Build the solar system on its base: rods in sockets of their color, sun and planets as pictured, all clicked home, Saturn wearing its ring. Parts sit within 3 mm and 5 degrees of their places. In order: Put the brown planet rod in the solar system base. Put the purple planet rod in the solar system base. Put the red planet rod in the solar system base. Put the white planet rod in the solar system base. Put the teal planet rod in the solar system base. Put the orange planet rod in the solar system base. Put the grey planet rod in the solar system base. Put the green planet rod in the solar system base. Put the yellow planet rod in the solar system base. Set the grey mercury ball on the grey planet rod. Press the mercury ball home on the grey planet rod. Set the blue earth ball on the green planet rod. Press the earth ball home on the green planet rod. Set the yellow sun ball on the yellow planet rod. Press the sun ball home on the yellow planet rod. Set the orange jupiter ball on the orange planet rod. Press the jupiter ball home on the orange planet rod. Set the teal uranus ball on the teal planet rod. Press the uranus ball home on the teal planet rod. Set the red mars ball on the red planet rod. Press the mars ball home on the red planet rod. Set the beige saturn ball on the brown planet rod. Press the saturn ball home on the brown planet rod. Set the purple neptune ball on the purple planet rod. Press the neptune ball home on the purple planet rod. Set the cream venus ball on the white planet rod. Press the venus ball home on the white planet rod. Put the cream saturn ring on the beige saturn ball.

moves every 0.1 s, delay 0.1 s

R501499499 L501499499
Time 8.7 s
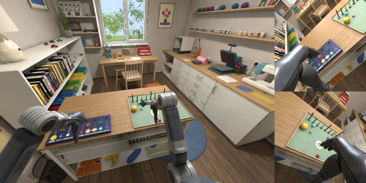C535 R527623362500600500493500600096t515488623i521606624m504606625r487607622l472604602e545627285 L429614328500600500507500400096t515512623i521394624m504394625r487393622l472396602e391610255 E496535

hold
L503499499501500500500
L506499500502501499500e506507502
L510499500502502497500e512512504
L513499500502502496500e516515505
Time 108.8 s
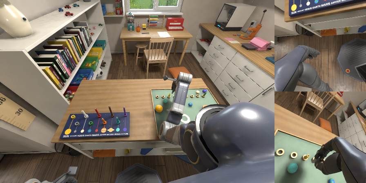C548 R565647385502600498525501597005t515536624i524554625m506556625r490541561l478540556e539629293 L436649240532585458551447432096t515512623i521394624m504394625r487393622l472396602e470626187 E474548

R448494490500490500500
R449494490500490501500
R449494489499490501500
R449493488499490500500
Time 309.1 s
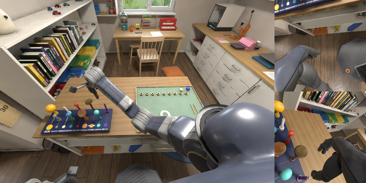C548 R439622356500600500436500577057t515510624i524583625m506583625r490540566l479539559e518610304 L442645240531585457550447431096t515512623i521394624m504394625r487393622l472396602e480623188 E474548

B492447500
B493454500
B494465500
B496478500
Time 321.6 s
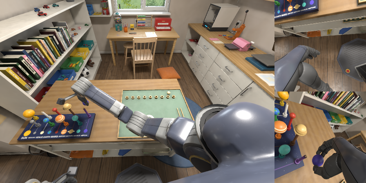C548 R411635346501600500427501568029t515524624i524568625m506568625r490542558l479541553e497612302 L434651242532585458551447432096t515512623i521394624m504394625r487393622l472396602e469629189 E474548

R492497496501497501500
hold
R502500500
hold
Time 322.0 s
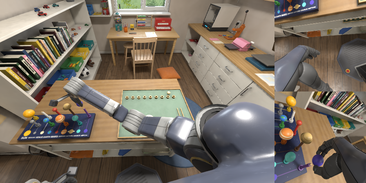C548 R407634344500600500424500565029t515524624i524568625m506568625r490542558l479541553e496611302 L434651242532585458551447432096t515512623i521394624m504394625r487393622l472396602e469629189 E474548

hold
hold
hold
R503499500
hold
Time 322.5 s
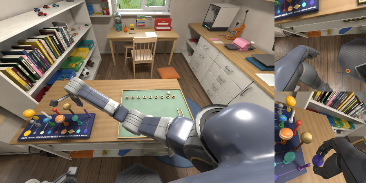C548 R407634344500600500424500565029t515524624i524568625m506568625r490542558l479541553e496612302 L434651242532585458551447432096t515512623i521394624m504394625r487393622l472396602e469629189 E474548

hold
hold
R502507499
R503515499
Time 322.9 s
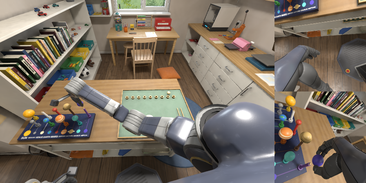C548 R408636344500600500424500565029t515524624i524568625m506568625r490542558l479541553e497612302 L434651242532585458551447432096t515512623i521394624m504394625r487393622l472396602e469629189 E474548

R503519500499500500500
R502519500
R502516499
R502511499
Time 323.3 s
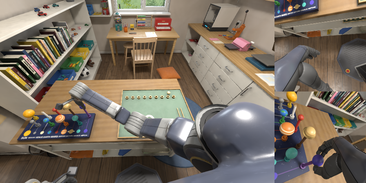C548 R408644344500600499424500565029t515524624i524568625m506568625r490542558l479541553e499615301 L434651242532585458551447432096t515512623i521394624m504394625r487393622l472396602e469629189 E474548

R501505499
hold
hold
Rt500504500i500498500m500499500
Rt500501500i500500501m500500501
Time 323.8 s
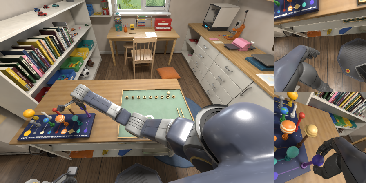C548 R408645344500600499424500565030t515523625i524569626m506569625r490542558l479541553e499615301 L434651242532585458551447432096t515512623i521394624m504394625r487393622l472396602e469629189 E474548

Rt500499500i500502500m500502500
Rt500497500i500503500m500503500
hold
Rt500498500
Ri500502500m500502500r500498503l500498502
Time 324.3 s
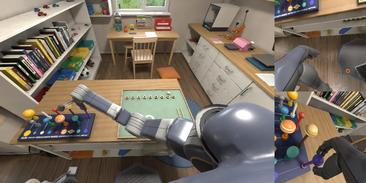C548 R408646344500600499424500565036t515521625i524571625m506572625r490542558l479541553e499615300 L434651242532585458551447432096t515512623i521394624m504394625r487393622l472396602e469629189 E474548

Rr500497504l500499504
Rr500499506
Rl500500503
R501496500r500501503
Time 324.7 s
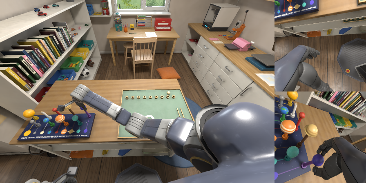C548 R408645344500600499424500565038t515520625i524573625m506573625r490540563l478540557e499615300 L434651242532585458551447432096t515512623i521394624m504394625r487393622l472396602e469629189 E474548

R501490500r500500502l500500502
R502486500r500500502
R503485500l500500501
R503490499
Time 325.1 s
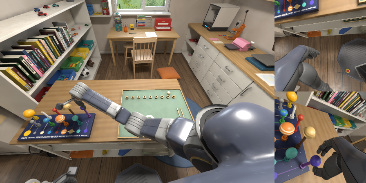C548 R409640344500600499424500565038t515520625i524573625m506573625r490540566l478540558e498614301 L434651242532585458551447432096t515512623i521394624m504394625r487393622l472396602e469629189 E474548

R502495499
Rl501499501
hold
Rt500509500i500491500m500491500
Rt500513500i500488500m500488500
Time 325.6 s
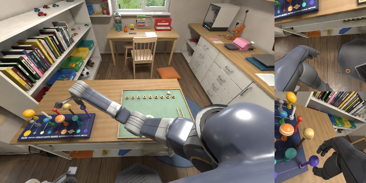C548 R409639344500600499424500565037t515521625i524573625m506573625r490540566l479539559e498614301 L434651242532585458551447432096t515512623i521394624m504394625r487393622l472396602e469629189 E474548

Rt500512500i499487500m500487500
Rt501505499i499497499m500497499
Rt502518494i498490497m500491496r500500498l500500498
Rt500503499i500497499m500497499r500500499l499500500
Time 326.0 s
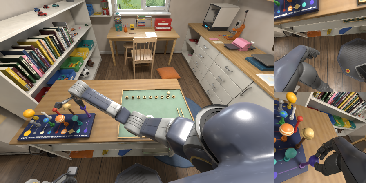C548 R409639344500600499424500565013t515533624i523561625m506561625r490540566l479539559e498614301 L434651242532585458551447432096t515512623i521394624m504394625r487393622l472396602e469629189 E474548

Rt501516495i499490498m499491497r500500498l500500499
Rt503523488i498487495m499487494r500500497l501500498
Rt500497501i500502501m500501501r500500501l501500501
Rt499489504i501505502m501506503
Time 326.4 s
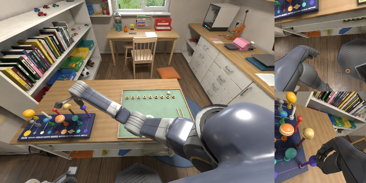C548 R409639344500600499424500565000t516547620i523553624m506551622r490540563l479539557e498614301 L434651242532585458551447432096t515512623i521394624m504394625r487393622l472396602e469629189 E474548

R501501499l500500502
R501504500
R501507500
R502509499
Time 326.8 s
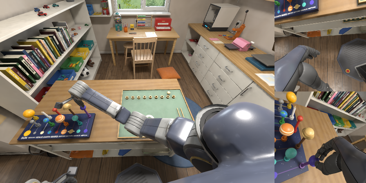C548 R409640345499600500424500565007t515535624i524558625m507558625r490540566l479539560e498614301 L434651242532585458551447432096t515512623i521394624m504394625r487393622l472396602e469628189 E474548

R503512498500500499500
R503515499
R503517499t501501500m500500501
R503519498
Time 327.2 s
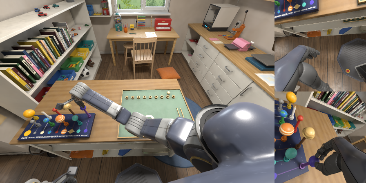C548 R408641345498600501424498565010t514534624i524559626m506559625r490540566l479539560e498615301 L433651242532585458551447432096t515512623i521394624m504394625r487393622l472396602e468629190 E474548

R503520497t501502500
hold
R503515497t502499500i500504499m500504501e504503502
R503506498t502498500m500505501
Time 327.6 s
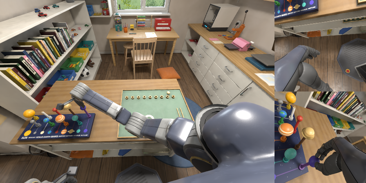C548 R412640349498600502425497566010t514534624i524559626m506559625r490540566l479539560e502613304 L436650245531585457550447431096t515512623i521394624m504394625r487393622l472396602e470627192 E474548

R503500498t502495500i500507499m500508501
R501497498t502495500i499506500
R501495499t500490500i499511500m500509500
Rt499490500i500510501m500508500
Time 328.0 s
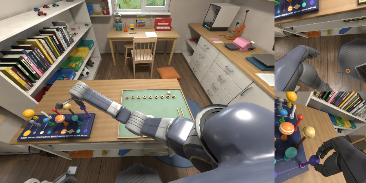C548 R409641344500600500424500565022t516529624i523566624m506567626r490540566l479539560e499614302 L434651242532585458551447432096t515512623i521394624m504394625r487393622l472396602e469629189 E474548

Ri500506501
hold
Ri500499500
hold
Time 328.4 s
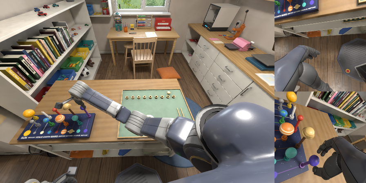C548 R409640345500600500424500565038t515520624i523574625m506574626r490540566l479539560e499614302 L434651242532585458551447432096t515512623i521394624m504394625r487393622l472396602e469629190 E474548

R501503499
R500510499
R500514498
R501513499
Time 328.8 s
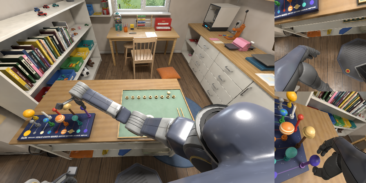C548 R409643344500600500424500565039t515520624i523573625m506574626r490540566l479539560e499615302 L434651242532585458551447432096t515512623i521394624m504394625r487393622l472396602e469629190 E474548

R501509499
hold
hold
Rt500504500i500496500m500495500
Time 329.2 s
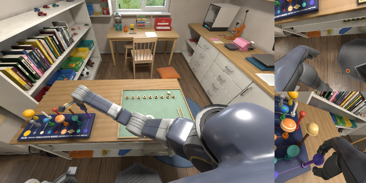C548 R409646344500600500424500565039t515520624i523573625m506574626r490540566l479539560e500616301 L434651242532585458551447432096t515512623i521394624m504394625r487393622l472396602e469629189 E474548

Rt500505500m500494500
Rt500505500i500495500
Rt501508498i500496499m500497498r500500499l500500499
Rt501518495i499492498m500492496r500500497l500500497
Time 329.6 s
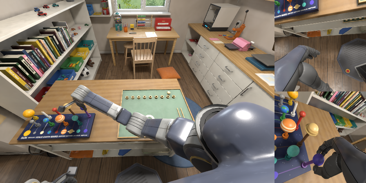C548 R409646344500600500424500565029t515525624i524570625m506569625r490540565l479539559e500615301 L434651242532585458551447432096t515512623i521394624m504394625r487393622l472396602e469629189 E474548

Rt501519494i499491497l501500497
Rt501519495i499490498m499491497r500500497
R501497500t502520494i499490497r500500497l501501497
R501496500t502522493i498487497m499488496
Rr500500497l500500498
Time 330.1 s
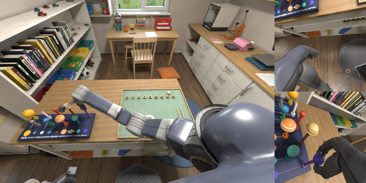C548 R409646344500600500424501565027t515527624i524570625m506568625r490540561l479540555e500616301 L434651242532585458551447432096t515512623i521394624m504394625r487393622l472396602e469629189 E474548

Rr500500497l500500498
Rt502520494i499488497m500491497l500500498
Rt501518495i499490498m501492498r500501498l500501498
Rt501513497i499493499m501494499
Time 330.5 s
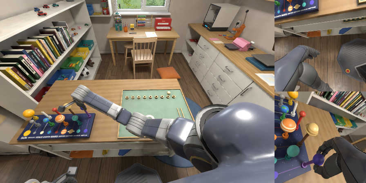C548 R409646344500600500424500565027t515526624i524569625m506568625r491541558l479540552e500615301 L434651242532585458551447432096t515512623i521394624m504394625r487393622l472396602e469629189 E474548

R501496499t500504499i499498499m500498499r500500501l500500501
Rt500499500i500501500m499500500
Rt500498500i500502500m499502500
Rt500498500i500503500m500503500
Rt500497500i500504500m500504500
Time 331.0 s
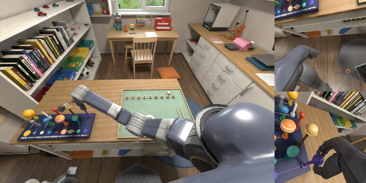C548 R409645344500600500424500565032t515524624i524572626m505569625r491540559l479540553e500615301 L434651242532585458551447432096t515512623i521394624m504394625r487393622l472396602e469629189 E474548

Rt500492500i500507500m500508500r500500502l500499502
Ri500505500r500500504l501498503
Rm501505500
Rr499500504l500500502
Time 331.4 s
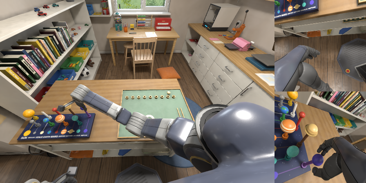C548 R408646344500600500424500565046t515517624i524578625m505577626r491540562l479538556e499615301 L434651242532585458551447432096t515512623i521394624m504394625r487393622l472396602e469629190 E474548

R501499499l500500502
R501492499
R503484500r500500502l500500502
R512477504500501500500
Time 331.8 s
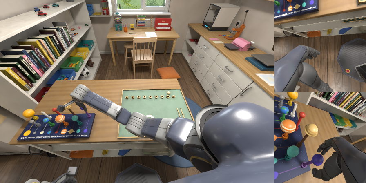C548 R409643344500600500424500565048t515516624i524578625m506578626r490540565l479538558e499615302 L434651242532585458551447432096t515512623i521394624m504394625r487393622l472396602e469629189 E474548

R524476508500502500500
R536488512500503500500l500501501
R544502516500504500500t500501500i500499500m500499500
R547508517500505500500t500506500i500497500m500497500r500500499l500501500
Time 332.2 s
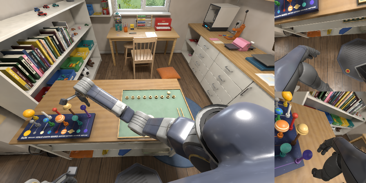C548 R421637349500600500427500568048t515515624i524578625m506578626r490540566l478539559e507619303 L434651242532585458551447432096t515512623i521394624m504394625r487393622l472396602e469629190 E474548

R548508517500505500500t500501500i500499500m500499500r500501500
R548508517500504500500r500501500l501500500
R547508517499504499500r500500501
R547508517499505499500
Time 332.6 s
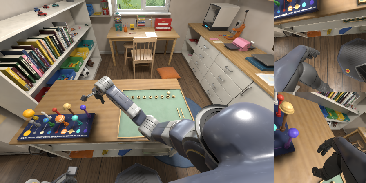C548 R441640357500600500432500573045t515517624i524577625m506577626r490541566l479539560e518626300 L434651242532585458551447432096t515512623i521394624m504394625r487393622l472396602e469629189 E474548

R547508517500505500500
R547508517501504500500
R547508517500504500500
R547508517500505500500
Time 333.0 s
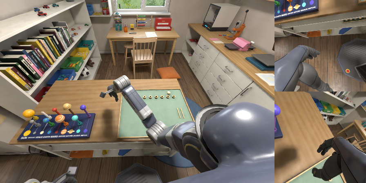C548 R462644365500600500437500577045t515517624i524577625m506577626r490540567l479539560e527631295 L434651242532585458551447432096t515512623i521394624m504394625r487393622l472396602e469629189 E474548

R547508516500505499500
R547508516500504499500
R547508517500504500500
R547508517500505500500
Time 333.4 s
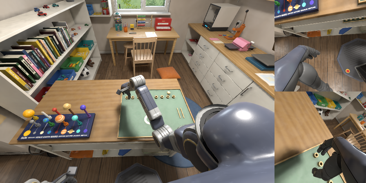C548 R483648373500600500442500582045t515517624i524577625m506577626r490540567l479539560e533633293 L433651242532585458551447432096t515512623i521394624m504394625r487393622l472396602e468629190 E474548

R547508516500505499500
R546508516500505499500
R546508517500505500500
R547508517501504500500
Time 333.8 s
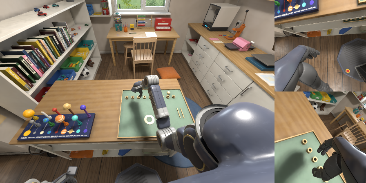C548 R504652381500600499449501586045t515517624i524577625m506577626r490540567l479539560e536633293 L433651242532585458551447432096t515512623i521394624m504394625r487393622l472396602e468629190 E474548

R547508517500504500500
R547508517500505500500
R547507517501505500500
R546507516500505500500
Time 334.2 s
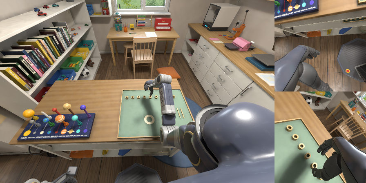C548 R525656390500600500455500589045t515517624i524577625m506577626r490540567l479539560e540632296 L433651242532585458551447432096t515512623i521394624m504394625r487393622l472396602e468629190 E474548

R546507516500505499500
R547508516501504499500
R547508516501504500500
R546507516500505500500
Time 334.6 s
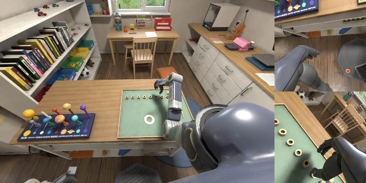C548 R546660397500600500461500592045t515517624i524577625m506577626r490540567l479539560e545628303 L433651242532585458551447432096t515512623i521394624m504394625r487393622l472396602e468629189 E474548

R546507516500505499500
R543511515501504499500
R537514513501504500500
R521516507
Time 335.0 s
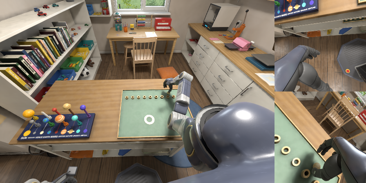C548 R566665405500600499468500595045t515517624i524577625m506577626r490540567l479539560e552622311 L433651242532585458551447432096t515512623i521394624m504394625r487393622l472396602e468629189 E474548

R506515501
R499509499
hold
hold
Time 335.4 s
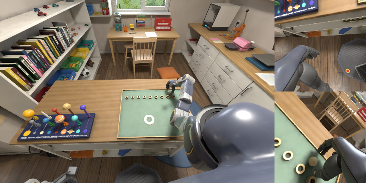C548 R569670406500600500469500595045t515517624i524577625m506577626r490540567l479539560e552621311 L433651242532585458551447432096t515512623i521394624m504394625r487393622l472396602e468629189 E474548

hold
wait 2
R499498498
R498498498
hold
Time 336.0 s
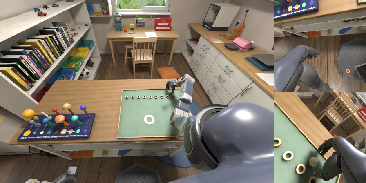C548 R569670406500600500469500595045t515517624i524577625m506577626r490540567l479539560e552622311 L433651242532585458551447432096t515512623i521394624m504394625r487393622l472396602e468629189 E474548

hold
hold
R500503499
R500508499
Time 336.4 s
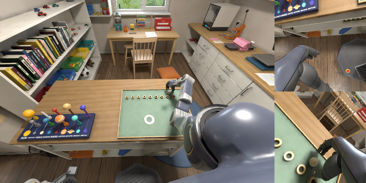C548 R569671406500600500469500595045t515517624i524577625m506577626r490540567l479539560e552622311 L433651242532585458551447432096t515512623i521394624m504394625r487393622l472396602e468629189 E474548

R500512499
R500514499
R500512499
R500508499
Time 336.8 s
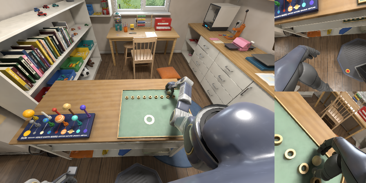C548 R569677406500600500469500595045t515517624i524577625m506577626r490540567l479539560e552622311 L433651242532585458551447432096t515512623i521394624m504394625r487393622l472396602e468629189 E474548

R500504499
hold
hold
Rt500504500i500496500m500495500
Rt500505500i500495500
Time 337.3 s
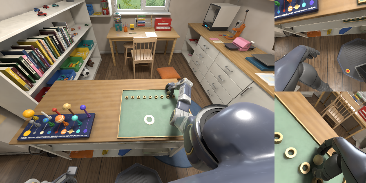C548 R569678406500600500469500595044t515517624i524576625m506576626r490540567l479539560e552622311 L433651242532585458551447432096t515512623i521394624m504394625r487393622l472396602e468629189 E474548

Rt500505500i500495500m500495500
Rt500504500i500495500m500494500
Rt500504500i500495500m500495500
Rt500504500i500495500m500494500
